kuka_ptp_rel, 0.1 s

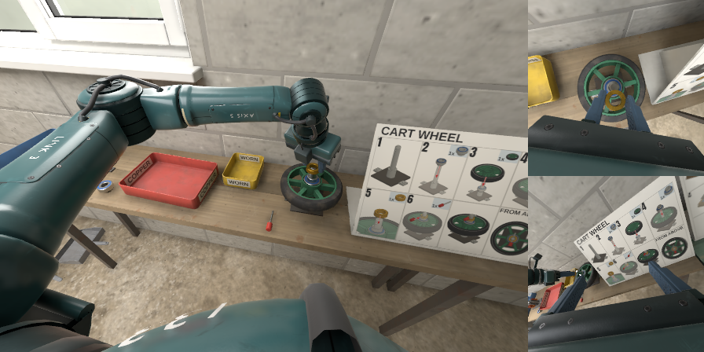R joints -11 47 60 143 -97 90 31, 344 -368 1102, 83 23 -51, 3 -93 -37, 110. L joints 92 19 -90 93 -107 74 51, 530 -10 975, 38 -18 -91, -43 -90 0, 35. Torso joints 373. Base. Head 14 43. Camera 110 20 1306, 71 17 -68, 24 -97 0

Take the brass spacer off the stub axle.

L: PTP_REL {A1 -0.46, A2 1.74, A3 -0.36, A4 4.86, A5 -1.14, A6 0.42, A7 2.82}
L: GRIP(0.0)
